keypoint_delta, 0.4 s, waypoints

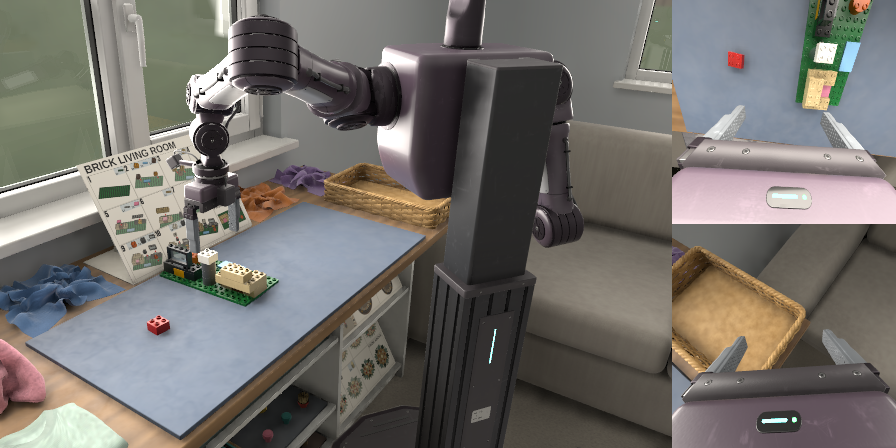R 392 525 1608, -7 74 67, 99 -1 11, 110. L -232 495 1037, 0 100 0, 49 0 87, 110. Base. Camera 683, 1 41 91, 100 -3 0

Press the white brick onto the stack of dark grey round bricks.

done
